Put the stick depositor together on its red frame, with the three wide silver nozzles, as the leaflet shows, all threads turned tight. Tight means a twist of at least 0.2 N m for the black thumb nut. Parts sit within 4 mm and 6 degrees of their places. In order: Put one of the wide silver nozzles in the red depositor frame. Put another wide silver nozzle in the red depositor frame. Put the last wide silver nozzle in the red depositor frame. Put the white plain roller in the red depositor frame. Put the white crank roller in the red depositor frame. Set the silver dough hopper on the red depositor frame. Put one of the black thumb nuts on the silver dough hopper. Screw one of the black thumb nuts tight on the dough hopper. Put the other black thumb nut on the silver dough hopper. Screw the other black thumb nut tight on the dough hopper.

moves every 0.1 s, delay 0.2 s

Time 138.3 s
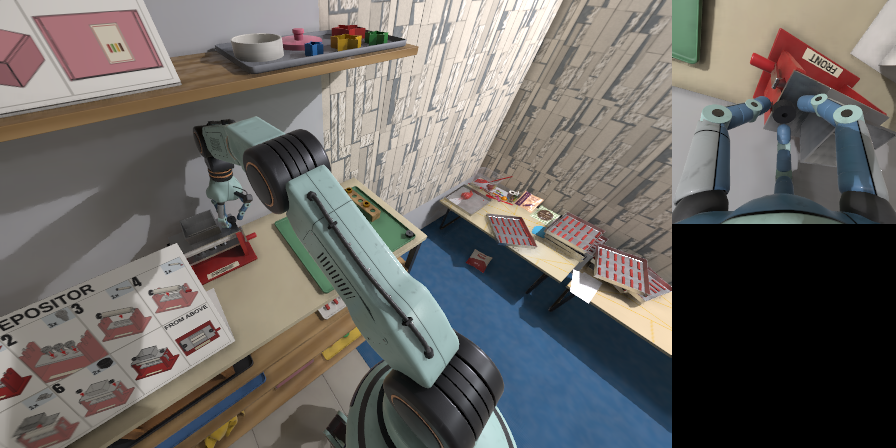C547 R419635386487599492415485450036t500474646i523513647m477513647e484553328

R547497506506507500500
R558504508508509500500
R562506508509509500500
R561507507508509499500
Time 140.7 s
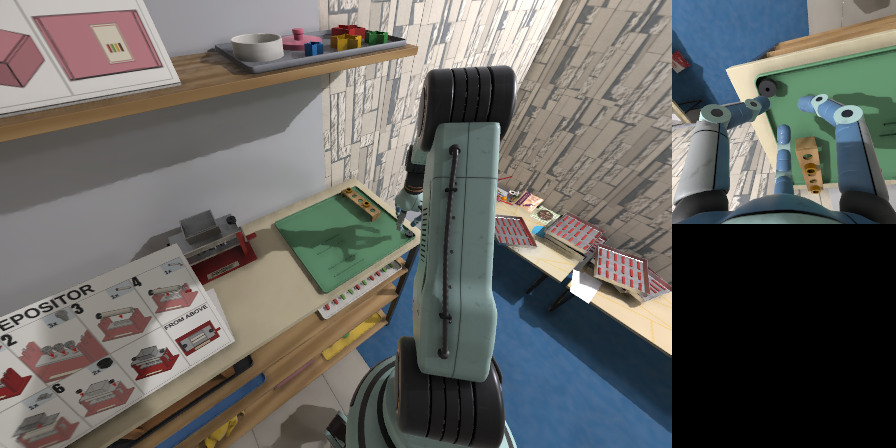C547 R565654399505600501401504512037t500473646i523514647m477513647e544535335

hold
hold
hold
R500509498500501500500
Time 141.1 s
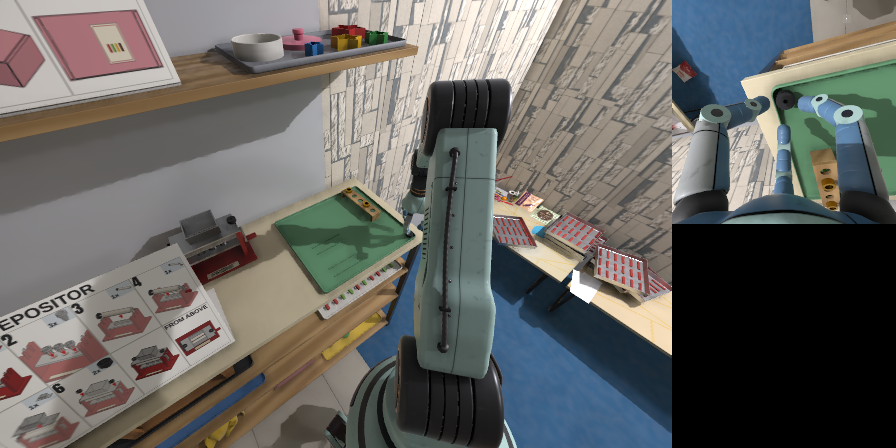C547 R569658400507600498401507514037t500473646i523514647m477513647e546538338

R501518498500502500500
R501519499501502500500
R500514500
R500507500
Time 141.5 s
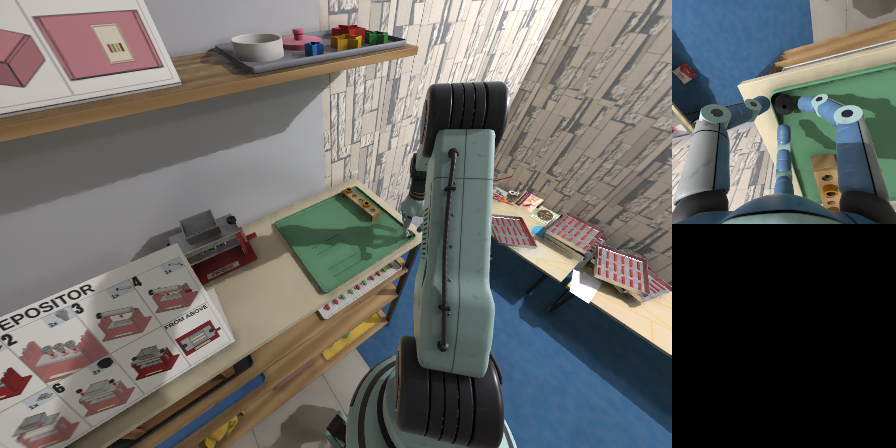C547 R569662399507600498401507515037t500473646i523514647m477513647e546540339

hold
hold
Rt500505500i495497500m504498500
hold
Rt500505500i495497500m505498500
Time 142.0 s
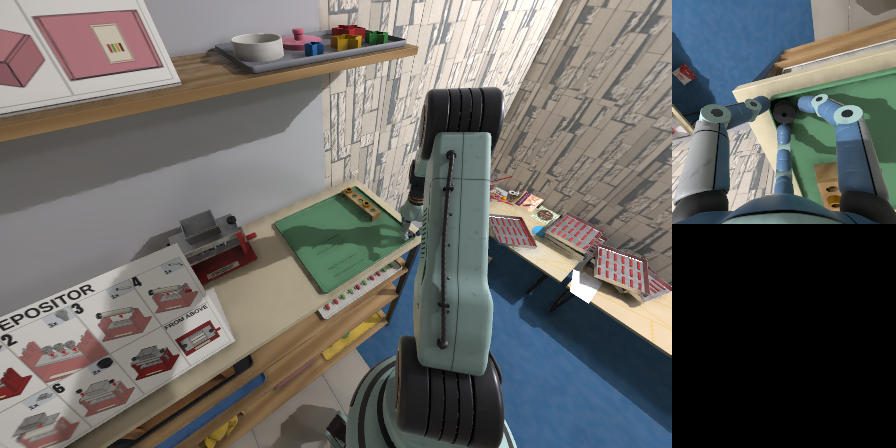C547 R569666399507600499402507516037t500473646i523514647m477513647e547542341

Rt500505500i495497500m505497500
Rt500505500i495497500m504497500
Rt500505500i495497500m505497500
Rt500501500i497498499m502499499
